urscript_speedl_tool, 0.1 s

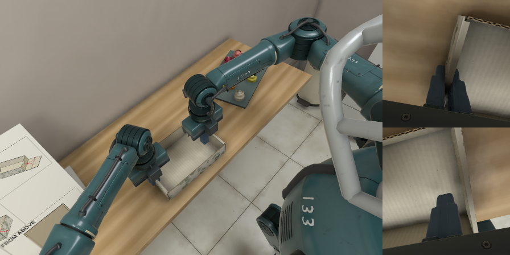R -15 607 399, 0 100 0, 75 0 66, 0. L -165 631 286, -1 100 0, 75 0 66, 6. Base. Camera 1477, -7 80 59, 100 9 0

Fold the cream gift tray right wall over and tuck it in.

speedl(in_tool([0.000, 0.006, -0.072, 0.00, 0.00, 0.00]), a=5) # right
rq_move(255) # right
speedl(in_tool([0.000, 0.000, 0.000, 0.00, 0.00, 0.00]), a=5) # left
rq_move(255) # left
set_base([0.000, 0.000, 0.00])
